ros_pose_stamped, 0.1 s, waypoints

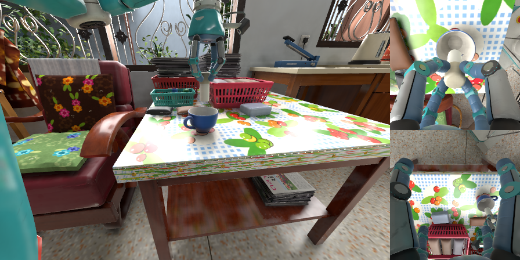R 419 5 328, 0 0 -100, 0 100 0, 126, tips 0 -73 123, 72 0 123, 0 72 123, -72 0 123. L 455 255 153, -1 -1 -100, -1 -100 1, 22, tips 0 17 123, 18 0 122, 0 -18 123, -17 0 122. Camera 154 56 179, 71 55 -45, 61 -79 0
right_pose: {position: {x: 0.4189, y: 0.0047, z: 0.3277}, orientation: {x: 0.000, y: -1.000, z: 0.000, w: 0.001}}
right_gripper: {position: 0.1261}
right_thumb: {thumb_x: 0.0000, thumb_y: -0.0725, thumb_z: 0.1232}
right_index: {index_x: 0.0724, index_y: 0.0000, index_z: 0.1233}
right_middle: {middle_x: 0.0000, middle_y: 0.0724, middle_z: 0.1233}
right_ring: {ring_x: -0.0724, ring_y: 0.0000, ring_z: 0.1233}
left_pose: {position: {x: 0.4554, y: 0.2550, z: 0.1531}, orientation: {x: 1.000, y: -0.007, z: -0.007, w: 0.005}}
left_gripper: {position: 0.0216}
left_thumb: {thumb_x: 0.0000, thumb_y: 0.0173, thumb_z: 0.1225}
left_index: {index_x: 0.0177, index_y: 0.0000, index_z: 0.1224}
left_middle: {middle_x: 0.0000, middle_y: -0.0178, middle_z: 0.1228}
left_ring: {ring_x: -0.0174, ring_y: 0.0000, ring_z: 0.1225}

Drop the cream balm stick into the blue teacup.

right_pose: {position: {x: 0.4186, y: 0.0043, z: 0.3276}, orientation: {x: 0.000, y: -1.000, z: 0.000, w: 0.000}}
left_pose: {position: {x: 0.4588, y: 0.2609, z: 0.1278}, orientation: {x: 1.000, y: -0.003, z: -0.004, w: 0.007}}
left_gripper: {position: 0.0069}
left_thumb: {thumb_x: 0.0000, thumb_y: 0.0076, thumb_z: 0.1176}
left_index: {index_x: 0.0032, index_y: 0.0000, index_z: 0.1151}
left_middle: {middle_x: 0.0000, middle_y: -0.0024, middle_z: 0.1148}
left_ring: {ring_x: -0.0029, ring_y: 0.0000, ring_z: 0.1151}
